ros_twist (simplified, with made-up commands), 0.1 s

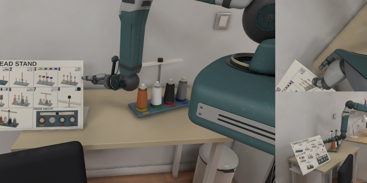R 680 -2 974, 86 51 -3, 43 -75 -50, 17, tips 15 24 125, 15 69 126, 7 43 74. Base. Camera 22 497 1309, 54 -72 -44, -79 -61 3

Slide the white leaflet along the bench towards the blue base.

twist: {linear: {x: 0.032, y: 0.032, z: -0.012}, angular: {x: 0.00, y: -0.01, z: 0.06}}
gripper: {position: 0.017}
thumb: {thumb_x: 0.000, thumb_y: 0.000, thumb_z: 0.000}
index: {index_x: 0.000, index_y: 0.000, index_z: 0.000}
middle: {middle_x: 0.000, middle_y: 0.000, middle_z: 0.000}
cmd_vel: {linear: {x: 0.000, y: 0.000}, angular: {z: 0.00}}
